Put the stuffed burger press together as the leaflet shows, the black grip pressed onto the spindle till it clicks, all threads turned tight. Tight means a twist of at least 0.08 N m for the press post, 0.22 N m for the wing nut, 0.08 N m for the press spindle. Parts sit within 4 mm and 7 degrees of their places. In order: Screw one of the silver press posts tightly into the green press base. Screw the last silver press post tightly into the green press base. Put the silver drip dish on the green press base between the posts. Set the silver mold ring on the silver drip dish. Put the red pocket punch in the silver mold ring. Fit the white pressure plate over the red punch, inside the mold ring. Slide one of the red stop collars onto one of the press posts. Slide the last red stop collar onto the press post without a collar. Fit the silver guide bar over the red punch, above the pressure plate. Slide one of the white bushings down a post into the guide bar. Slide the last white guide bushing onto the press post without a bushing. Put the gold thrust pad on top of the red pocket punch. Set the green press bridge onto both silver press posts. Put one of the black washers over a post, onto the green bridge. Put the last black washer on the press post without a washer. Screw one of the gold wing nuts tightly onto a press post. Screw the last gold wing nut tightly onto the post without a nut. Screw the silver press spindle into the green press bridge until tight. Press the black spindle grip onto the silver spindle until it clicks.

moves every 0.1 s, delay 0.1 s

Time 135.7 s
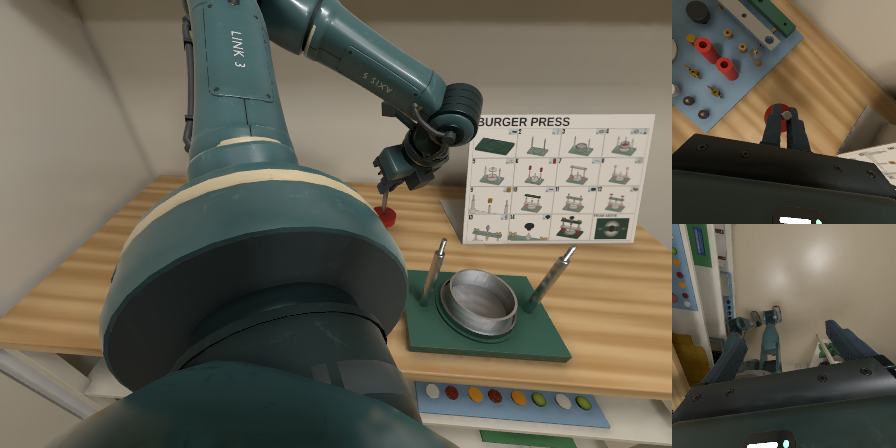C540 R590558182501600500531499405110e554501116 L527577369476582552591500542009e473498347 E572539

L533500460499519500500e529489497
L533501460499519500500e533488494
L534502460499519499500
L535503461499519500500e537495494
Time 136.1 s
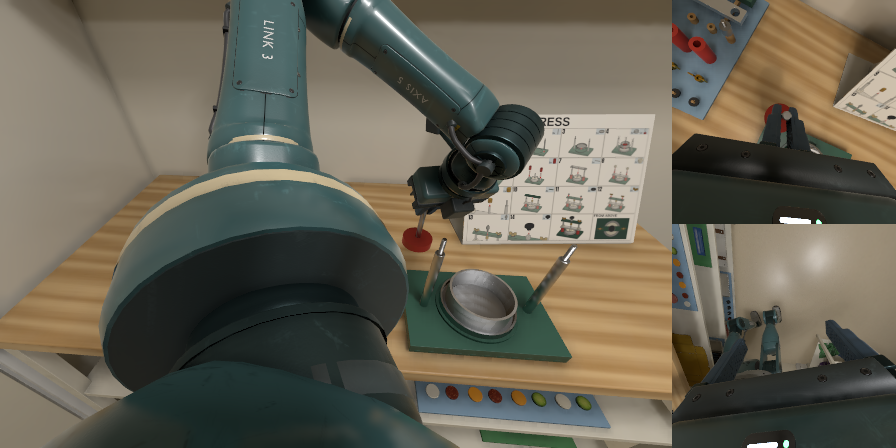C540 R590558182501600500531499405110e554501116 L542577351492582557599500513009e487494346 E572539

L536506462500520500500e539507501
L536512465500520500500e539518506
L534522472499518500500e539523506
L530528480499515500500e535526506
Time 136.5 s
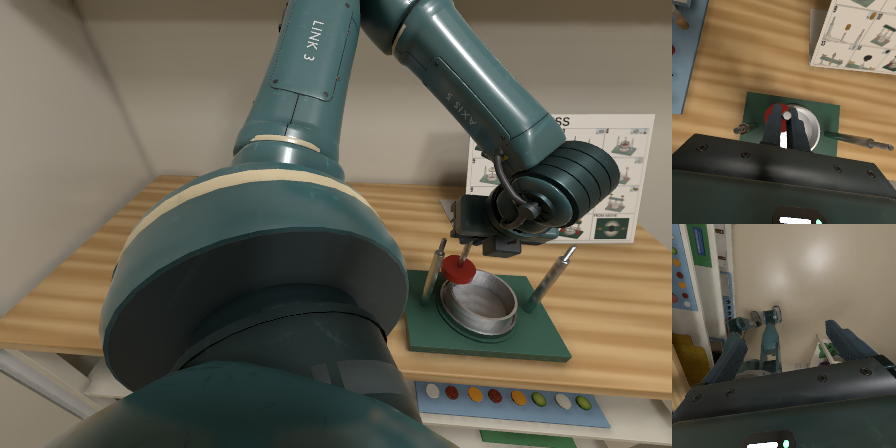C540 R590558182501600500531499405110e554501116 L558580334509582557599501483009e504496346 E572539

L519525490499509499500e524521504
L507518497500503499500e513511502
L502509500
L500503500500500500500
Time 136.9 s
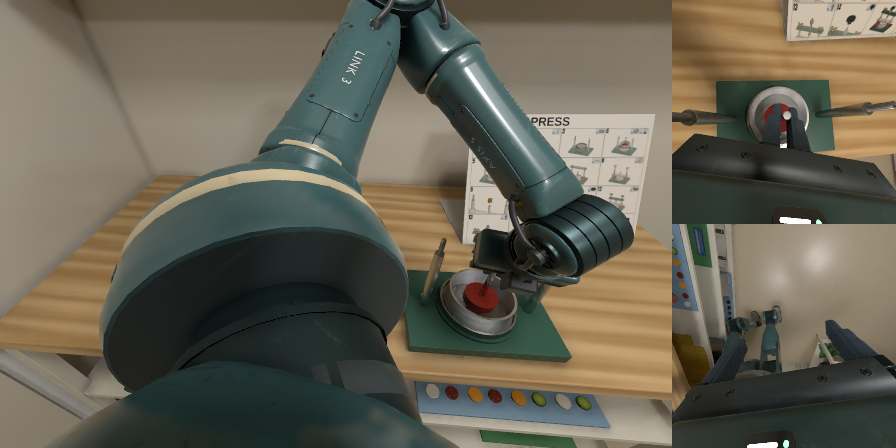C540 R590558182501600500531499405110e554501116 L566590328518582554595500468009e516505347 E572539

hold
hold
hold
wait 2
L501500502
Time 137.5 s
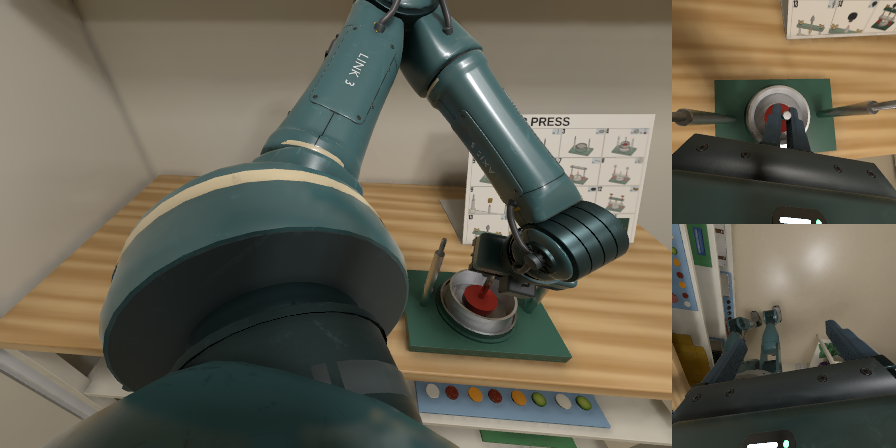C540 R590558182501600500531499405110e554501116 L566591328518582554595500468009e516505347 E572539

L501500503
L501502502
L501504501
L500506500
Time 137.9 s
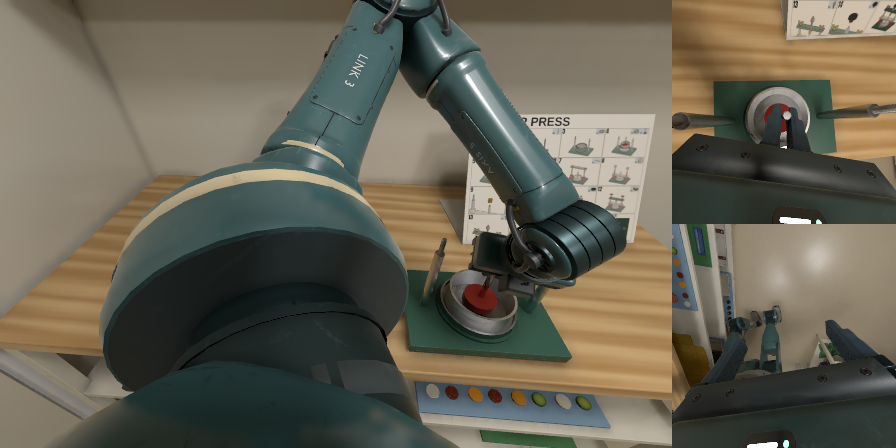C540 R590558182501600500531499405110e554501116 L567592329518582554595500468009e516505348 E572539

L500506500
L500505500
L500503500
L500502500
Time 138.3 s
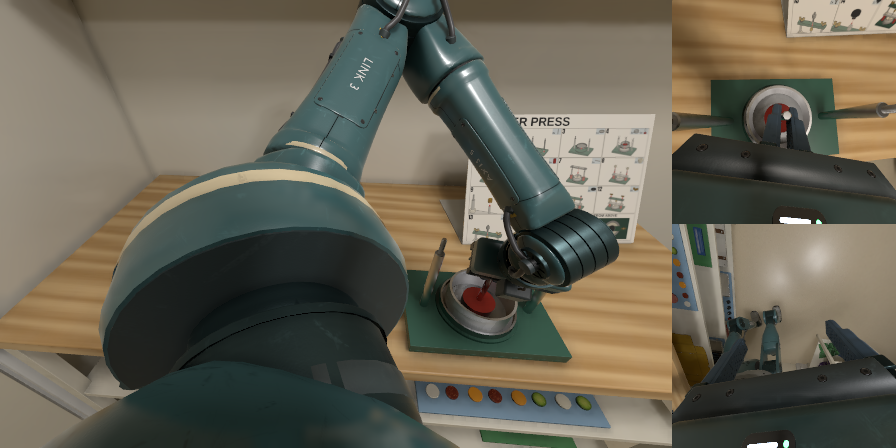C540 R590558182501600500531499405110e554501116 L567594329518582554595500468009e517506348 E572539

hold
hold
L500501500500500500513
hold
hold
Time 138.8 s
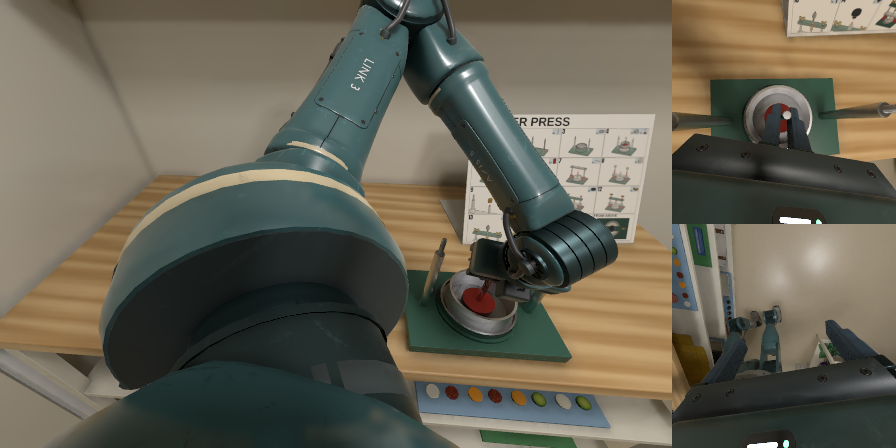C540 R590558182501600500531499405110e554501116 L567594329518582554595500468015e518507348 E572539

hold
hold
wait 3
L500488500
L499475501500500501524
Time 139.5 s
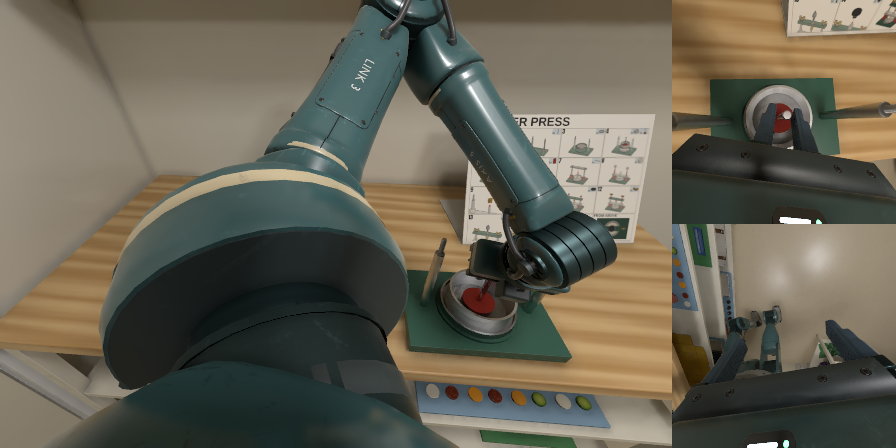C540 R590558182501600500531499405110e554501116 L567594329518582554595500468022e518507348 E572539

L497464506502502503500
L495460514503503506500
L489466527506505514500
L483476539508507520500e476498505
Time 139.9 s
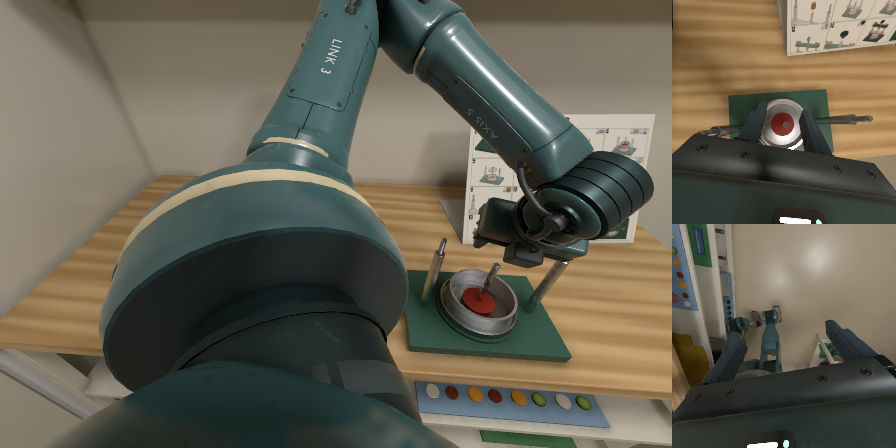C540 R590558182501600500531499405110e554501116 L565578334514582556593508465046e509501348 E572539

L478479544507508523500e475502507
L475479544505508524500e474503507
L472480541503507523500
L470481540501506522500
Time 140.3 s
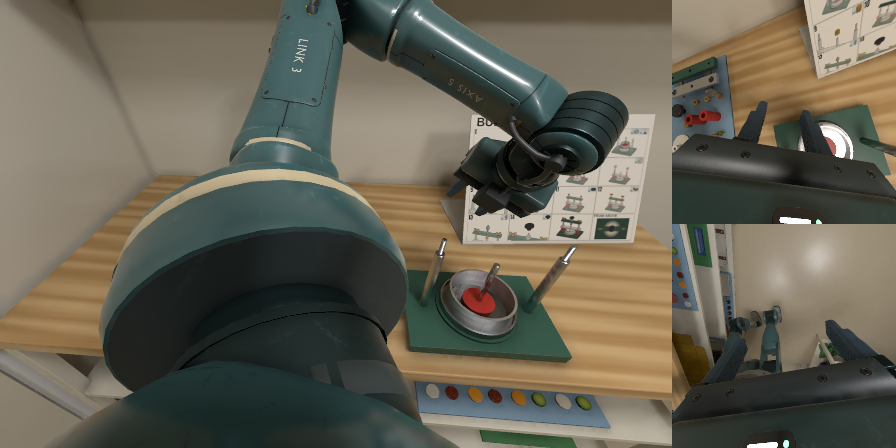C540 R590558182501600500531499405110e554501116 L555569352494578562580541456046e497501350 E572539

L468481538499506522500e474500501
L466481535496506522500e476489493
L463482532494505521500e476480486
L461482531492505520500e476481485
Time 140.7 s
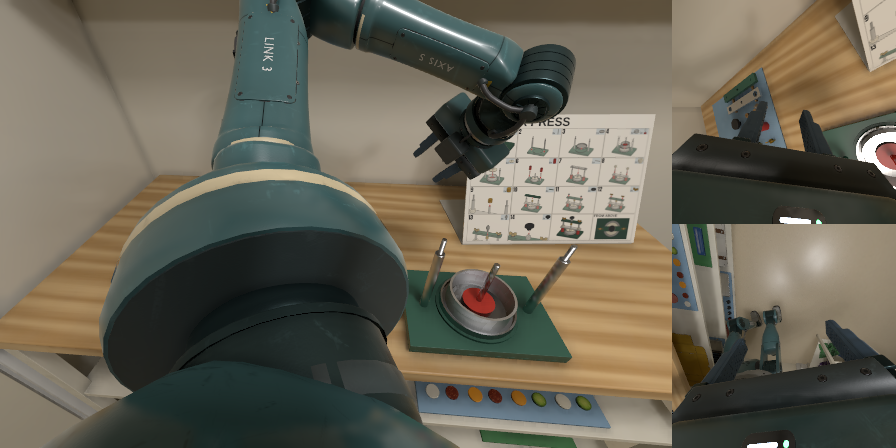C540 R590558182501600500531499405110e554501116 L541561368474576560558562447046e485501350 E572539

L459483528489505518500e476484485
L456485526487505517500e474491488
L454488522486506515500e474493488
L452490519483506513500e474492486
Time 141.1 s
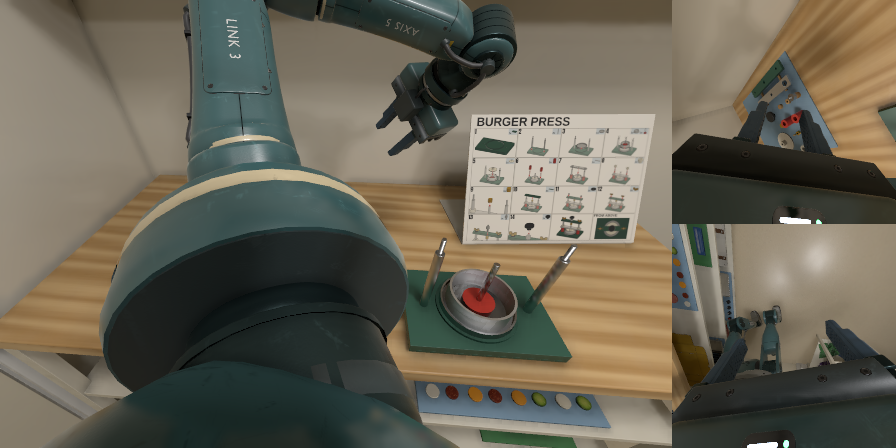C540 R590558182501600500531499405110e554501116 L522554380459577549536563431046e474494345 E572539

L451492515482506511500
L450494513480507509500
L450498510478508507500
L450501506478509504500
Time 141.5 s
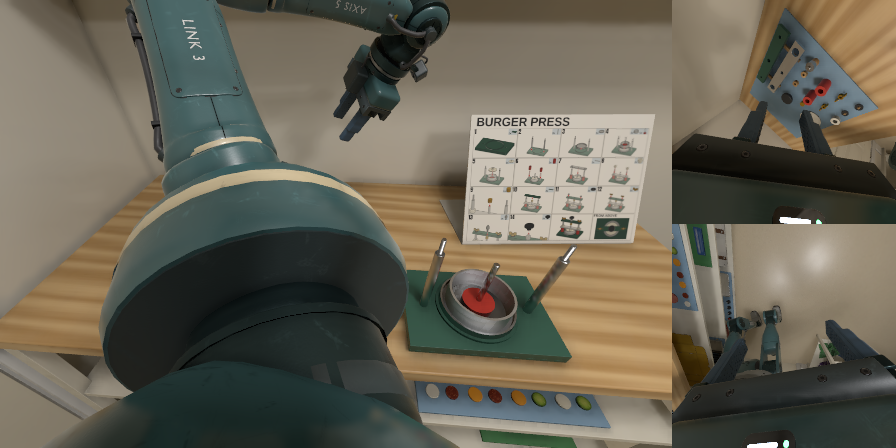C540 R590558182501600500531499405110e554501116 L501551386452583530520543412046e461494340 E572539

L449504502477510502500
L450508499476511499500
L452512496476512496500
L453515493477513493500
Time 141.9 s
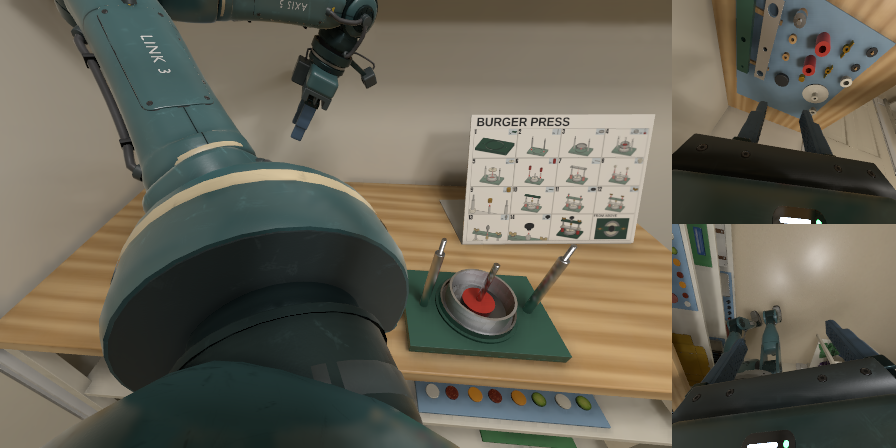C540 R590558182501600500531499405110e554501116 L478554387455589506504509400046e449498335 E572539

L455519489477515490500
L458522486477516487500
L462526484478517484500
L465528483481517482500
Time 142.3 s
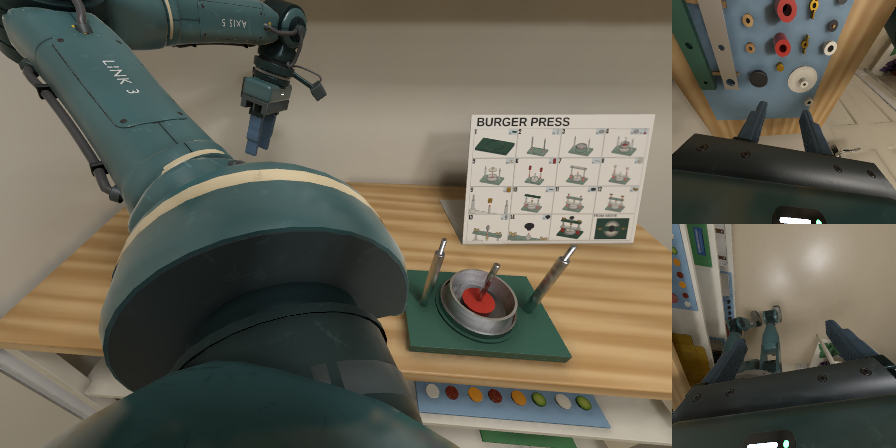C540 R590558182501600500531499405110e554501116 L459563381471594482479475405046e437504329 E572539

L468531480483518480500
L471533478484518478500
L476535477486518477500e484520488
L479538476488519476500e489514490
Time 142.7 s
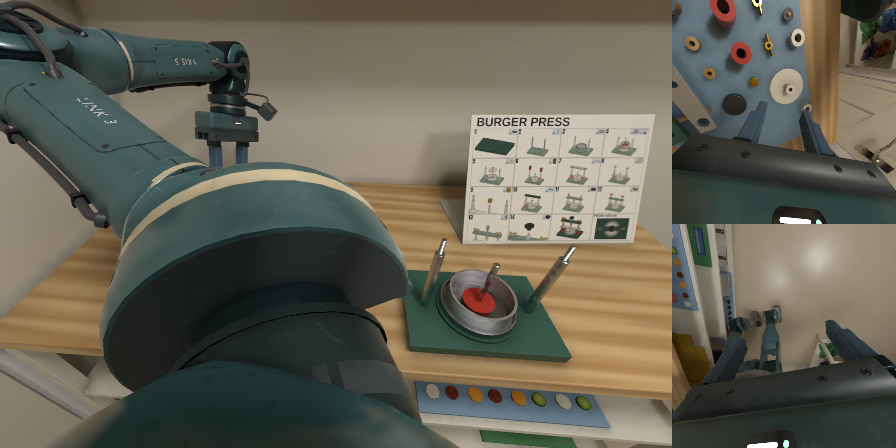C540 R590558182501600500531499405110e554501116 L446578372495593463445466424046e427514323 E572539

L484538475491518475500e491513492
L487539475493517474500e491515492
L490540476495515474500e490523493
L493538479497513477500e490529494
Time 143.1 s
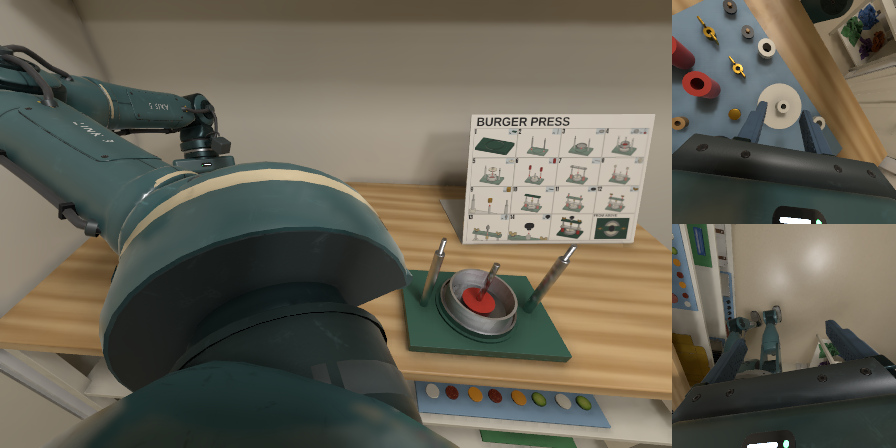C540 R590558182501600500531499405110e554501116 L439595361518585450418485445046e422521319 E572539

L496529486499509486500
L499517494500504494500
L500508499
hold
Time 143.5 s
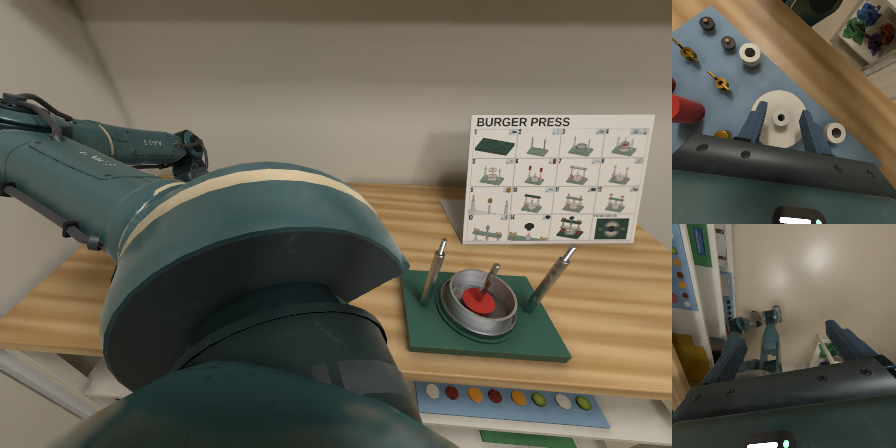C540 R590558182501600500531499405110e554501116 L438607355529579446411501454046e419531317 E572539

L500500500
hold
hold
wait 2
L500506501
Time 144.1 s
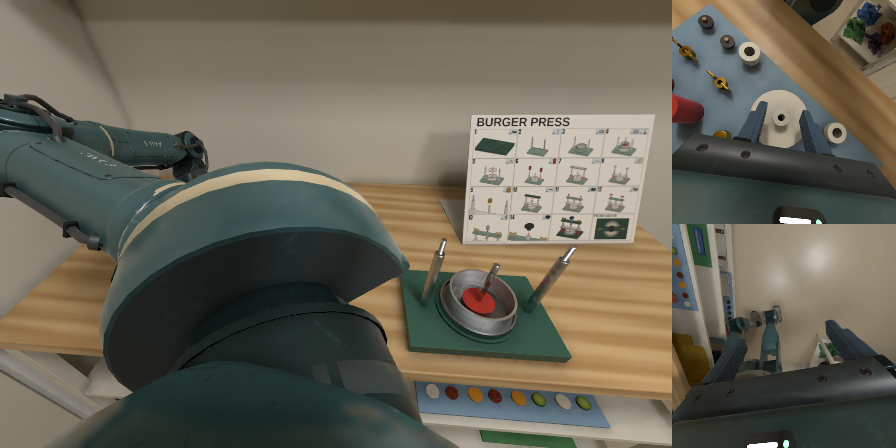C540 R590558182501600500531499405110e554501116 L438607356528580446411501454046e419531317 E572539

L500512501
L500515501
L500515500
L500512500
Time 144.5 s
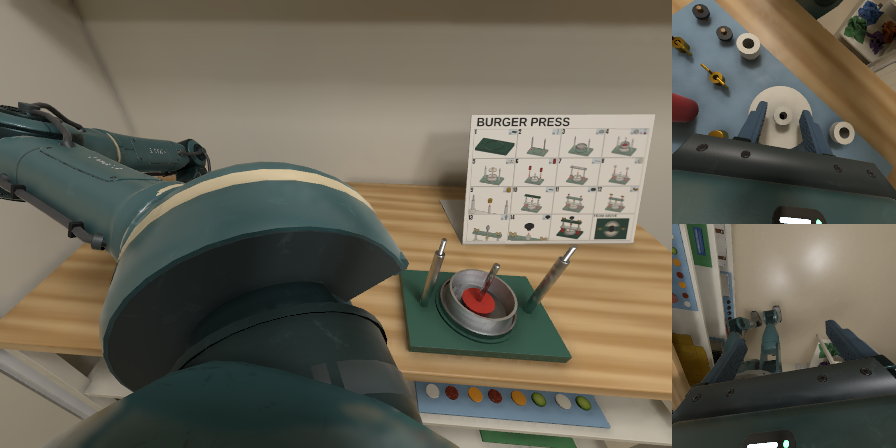C540 R590558182501600500531499405110e554501116 L438612356528579446411501454046e420534319 E572539

L500508500
L500504500
hold
hold
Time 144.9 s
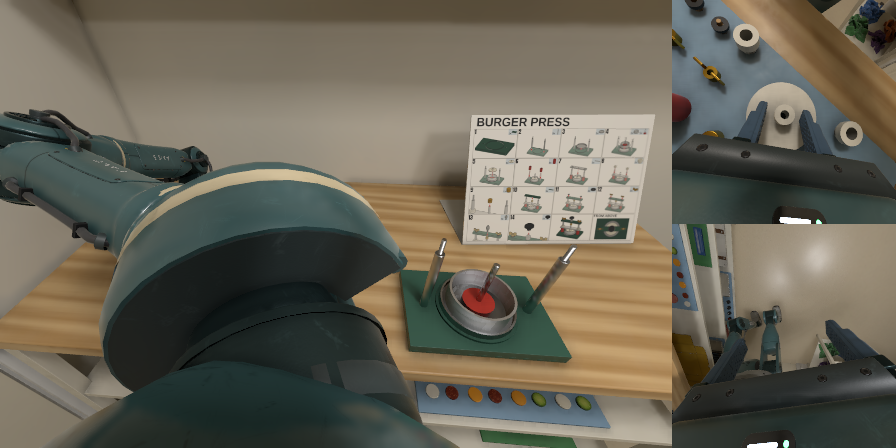C540 R590558182501600500531499405110e554501116 L438615356528580446411501454046e420536320 E572539

L500500500499500500460
L500500500499500500460
L500500500500500500460
L500500500500500500463
hold
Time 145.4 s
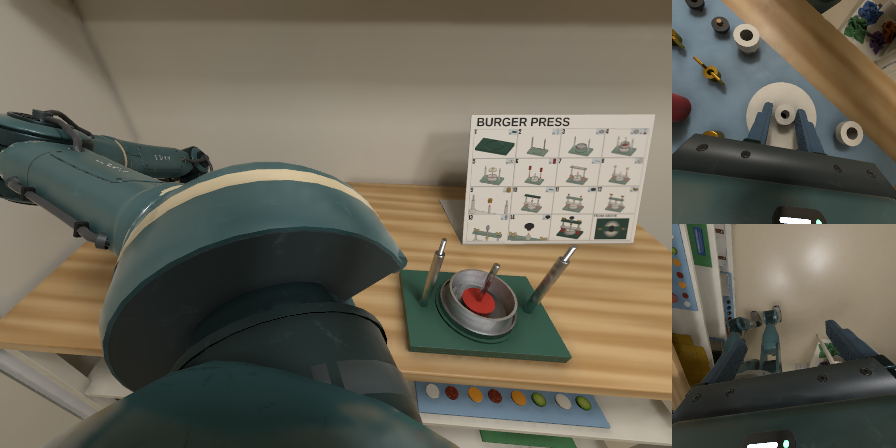C540 R590558182501600500531499405110e554501116 L438615356528579446411501454028e420536320 E572539

hold
hold
hold
L500496500
L500491500
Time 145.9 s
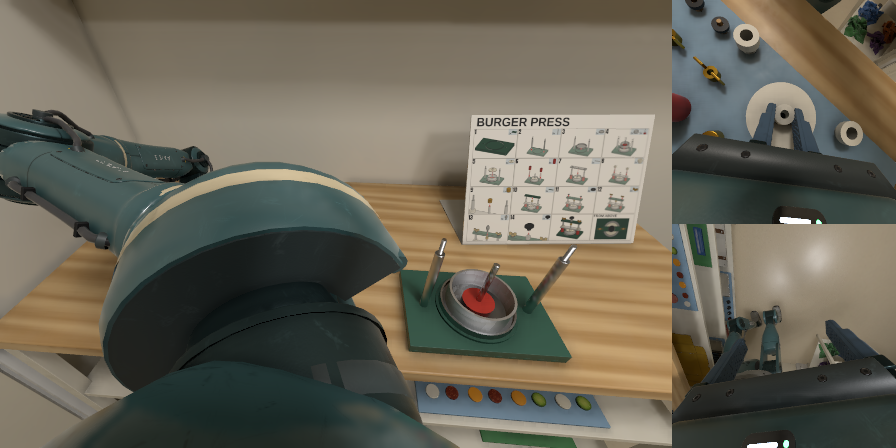C540 R590558182501600500531499405110e554501116 L438615356528579446411501454024e420536320 E572539

L500485500
L500482500
L500484500
L500489500500500500500
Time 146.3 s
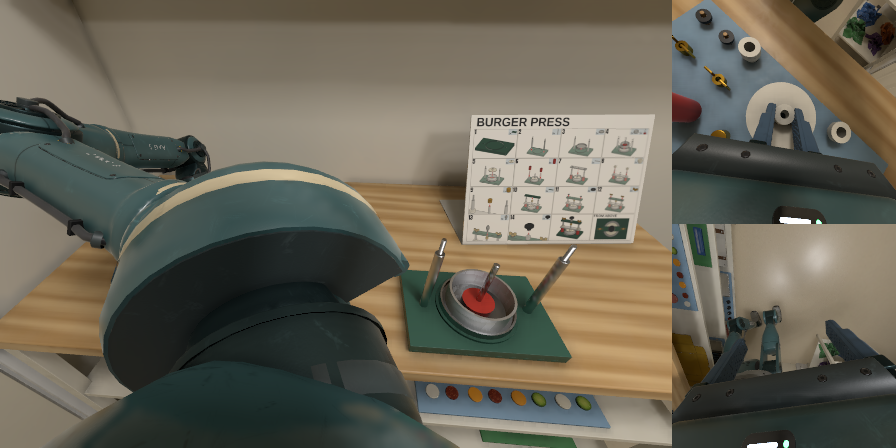C540 R590558182501600500531499405110e554501116 L438608356528579446411500454024e420532319 E572539

L500494500
hold
hold
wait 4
L500488500
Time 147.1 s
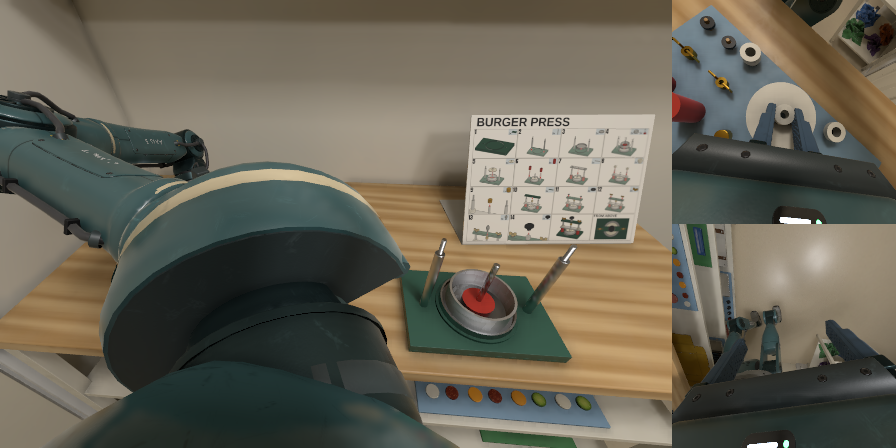C540 R590558182501600500531499405110e554501116 L438606356528579446411500454024e420531318 E572539

L500474500e502481496
L500462499e504471495
L500453499e504471493
L500449500
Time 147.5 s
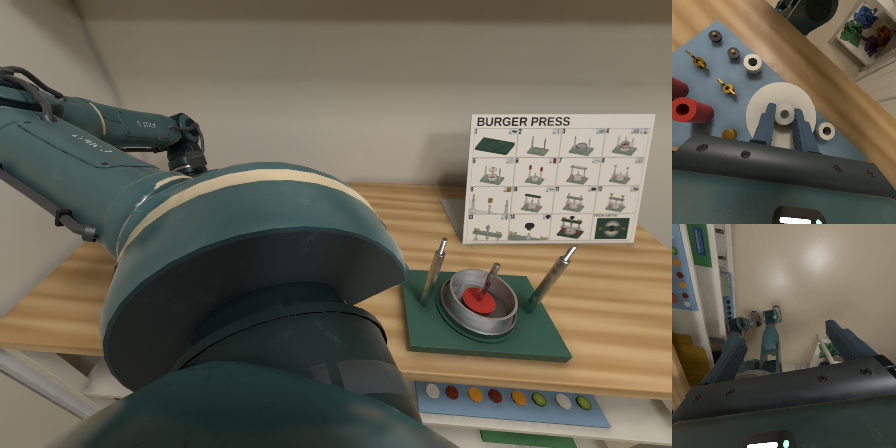C540 R590558182501600500531499405110e554501116 L438596356528580446411500455024e420523317 E572539

L501450500
L502461499
L503473499e506484497
L504479499499501499500e518468504
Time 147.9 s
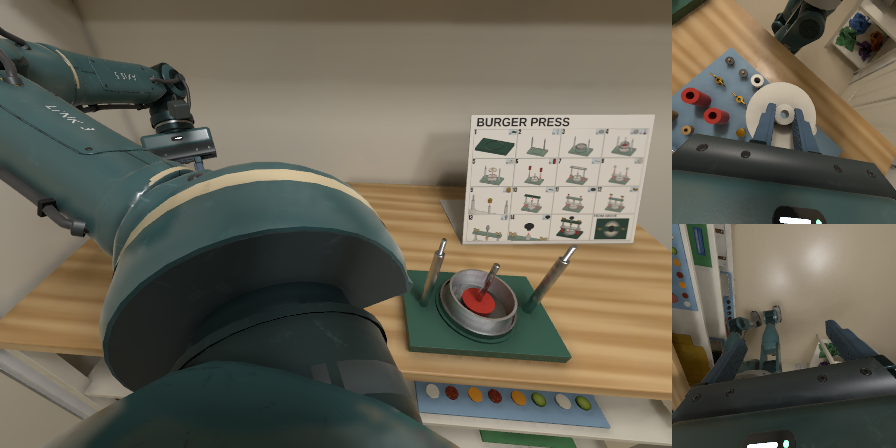C540 R590558182501600500531499405110e554501116 L438575356528580446411500455024e422513313 E572539

L505480499e534451510
L507480499e544448514
L515479500e551453516
L522480502500501500500e559459519
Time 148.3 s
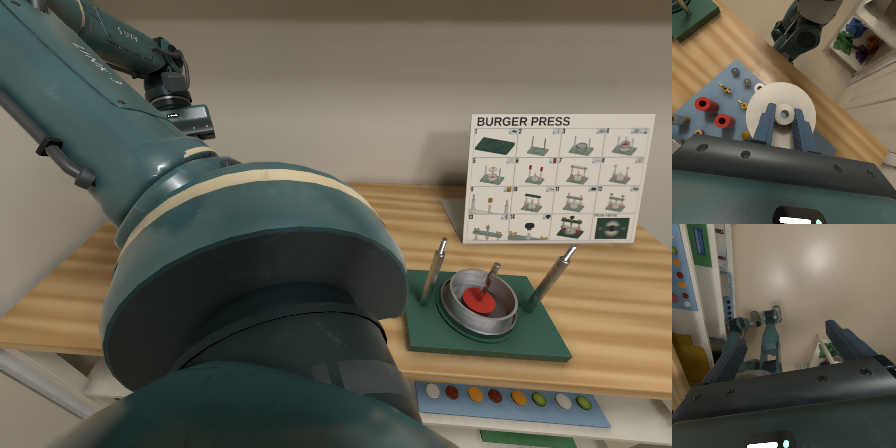C540 R590558182501600500531499405110e554501116 L440566355528579446410501455024e435495317 E572539

L528482504499502500500e557470519
L524489505e537485512
L512496502e515495505
hold
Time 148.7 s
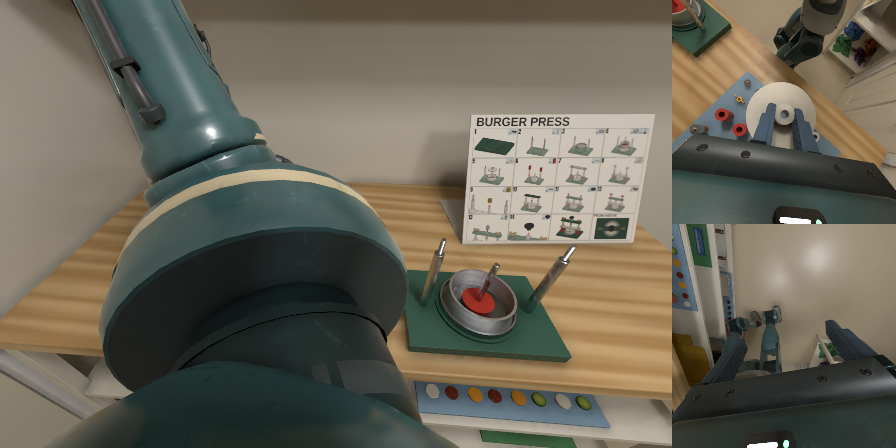C540 R590558182501600500531499405110e554501116 L451558357526579445410500457024e457482324 E572539

hold
hold
L500500502
L502500510e494506504
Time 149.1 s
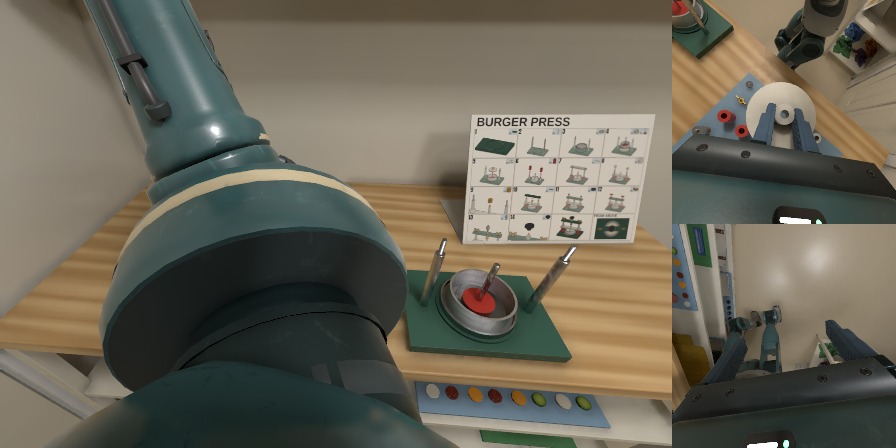C540 R590558182501600500531499405110e554501116 L452558357527579445410501457024e458482324 E572539

L508501519e489512508
L520503524e487515510
L532504523e486517509
L539505517501498501500e487515507
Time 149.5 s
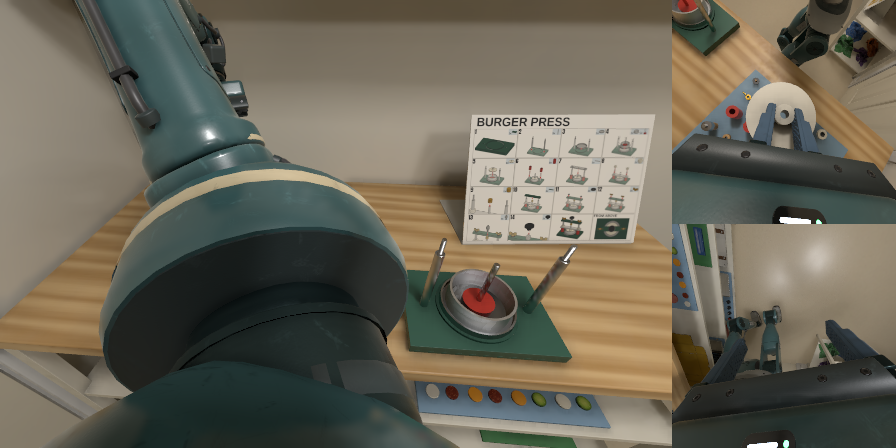C540 R590558182501600500531499405110e554501116 L456559364527579445410501457024e454486327 E572539

L543505510501497500500e496508506
L545505504500497500500e506501506
L546506500500496500500e511497505
L545507498500496499500e512496504
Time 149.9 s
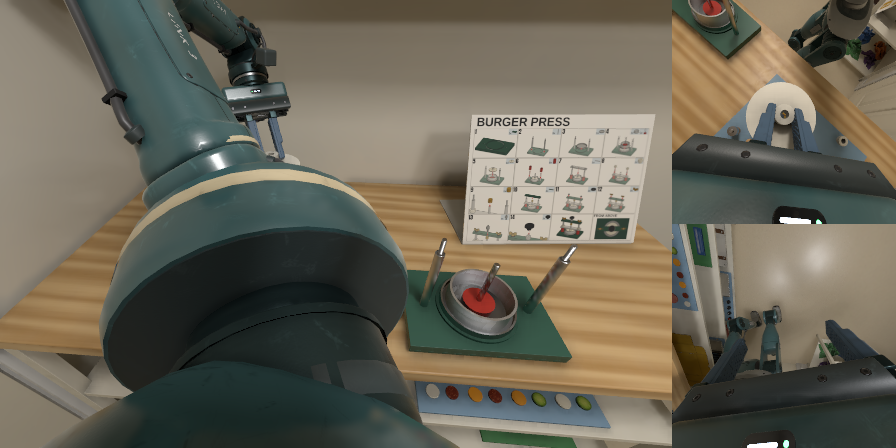C540 R590558182501600500531499405110e554501116 L474561370527579446411500454024e453490330 E572539

L544506496500496499500e511496503
L544506494501495500500e511496503
L544506493501495500500e511496502
L544506491500496499500e512496503
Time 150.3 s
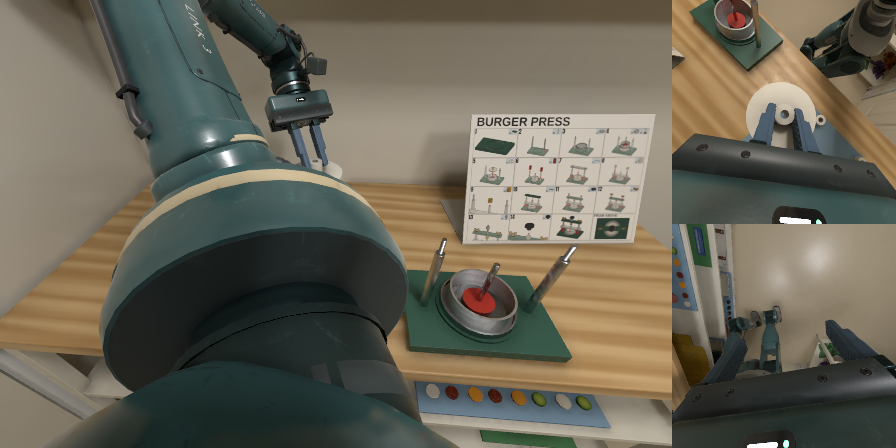C540 R590558182501600500531499405110e554501116 L494564368531579448414500449024e458488332 E572539

L543506490500496499500e510498505
L543506489500496500500e502504506
L543506488500496500500e502505506
L542507486501496500500e509502506
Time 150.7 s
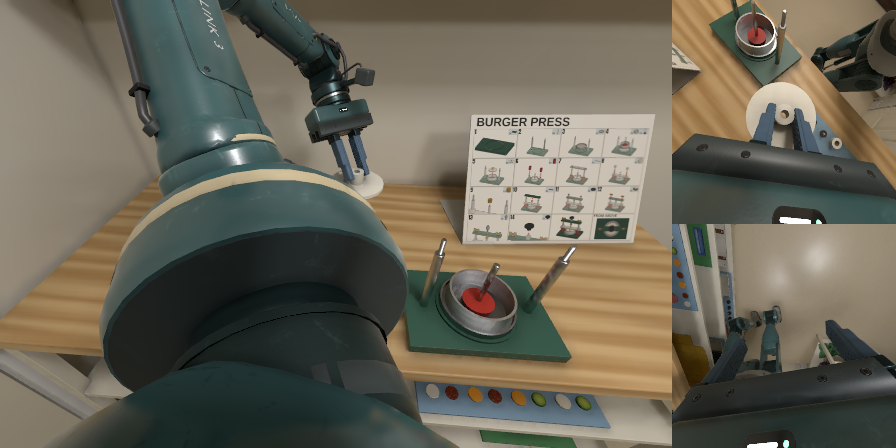C540 R590558182501600500531499405110e554501116 L514567364534579450417500444024e462488334 E572539

L541507486501495500500e513499505
L541507484500496499500e515499506
L541507483500496499500
L540507482500496500500
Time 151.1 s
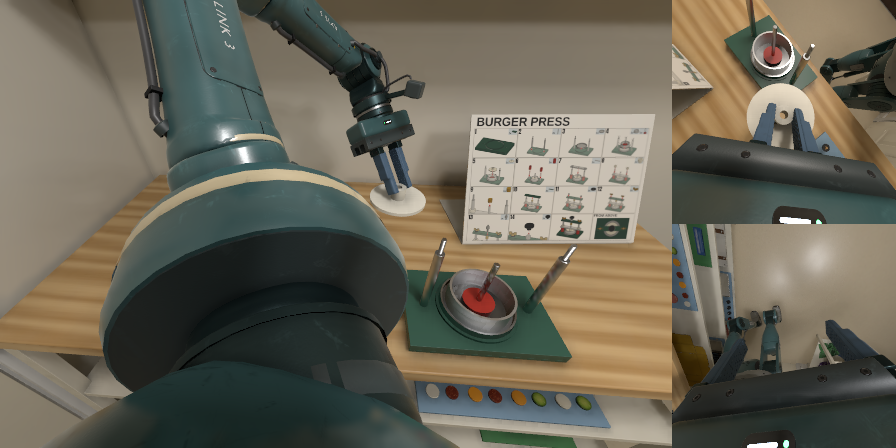C540 R590558182501600500531499405110e554501116 L533570357537580452421500439023e467489337 E572539

L539507480500496500500
L538508479500497499500e521499505
L537509477500498499500e519502507
L535509474501498500500e516506508
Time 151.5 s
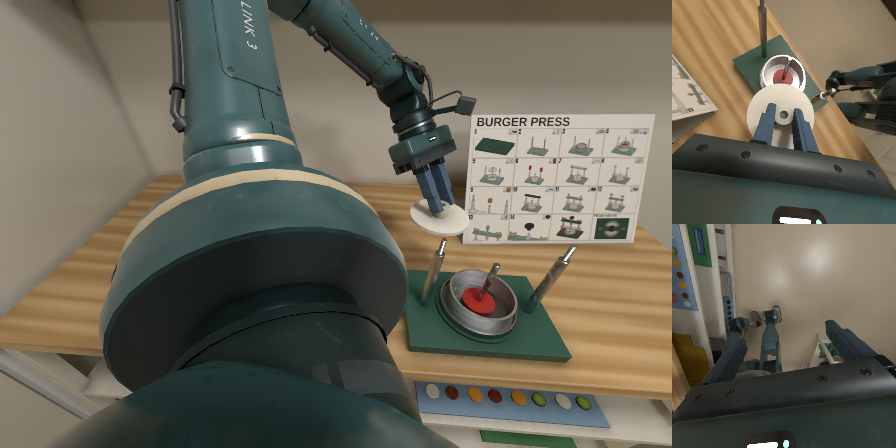C540 R590558182501600500531499405110e554501116 L550573348539580454424499435023e476489340 E572539

L531509472501498500500e517504505
L526509468e519500502
L520509466e518498500
L511507474e512498499
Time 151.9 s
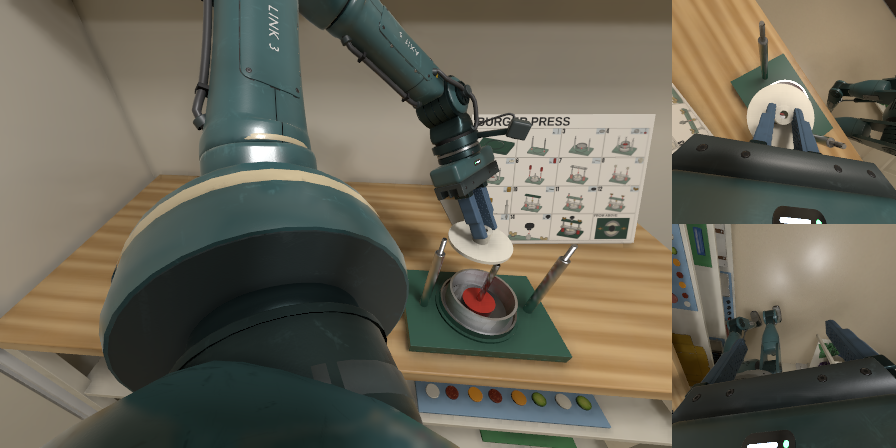C540 R590558182501600500531499405110e554501116 L564577336540580455426500433023e484490343 E572539

L503504484e505498499
L500502493e502499499
L500501498
hold
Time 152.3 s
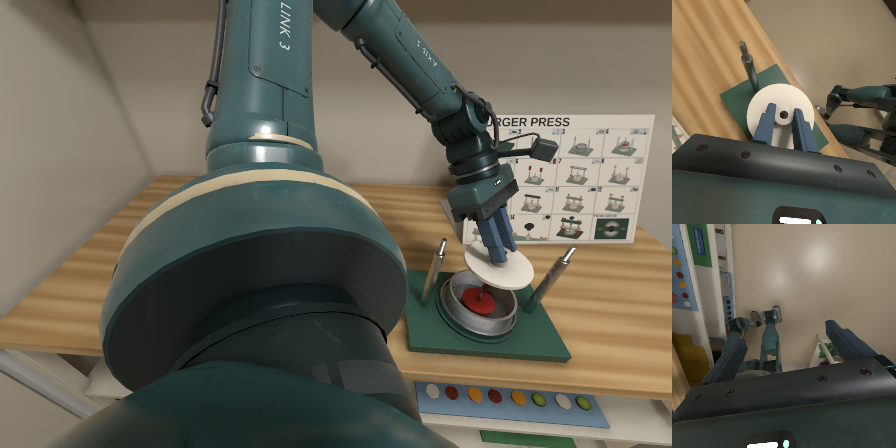C540 R590558182501600500531499405110e554501116 L567580327540580456426500433023e488489342 E572539

hold
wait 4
L500501500
L500502500
L500503500
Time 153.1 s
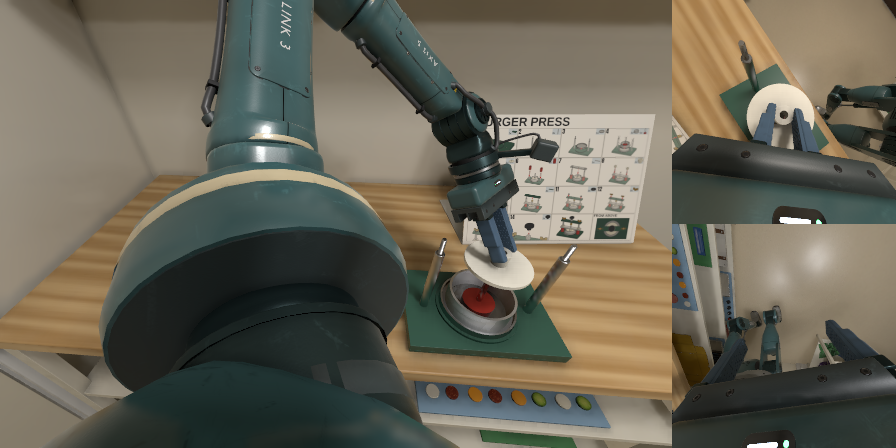C540 R590558182501600500531499405110e554501116 L567580327540580456426500433023e488489342 E572539

L500502500
L500502500
hold
hold
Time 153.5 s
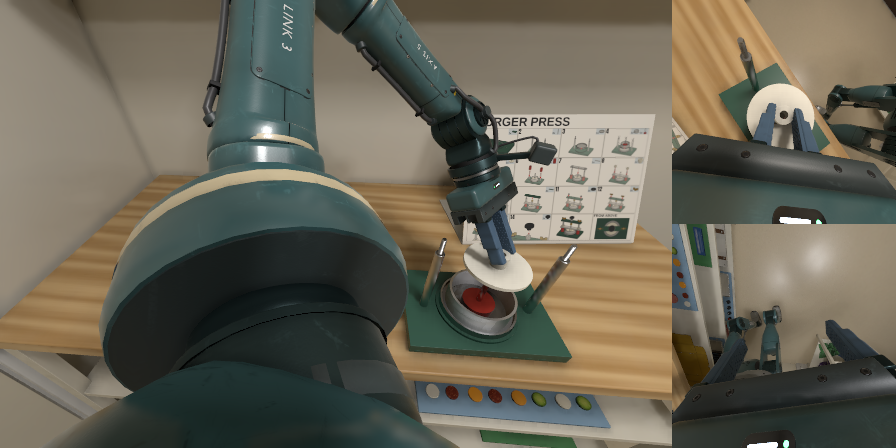C540 R590558182501600500531499405110e554501116 L567581327540580455426500433023e488490343 E572539

hold
L500507500
L500515500
L500519500
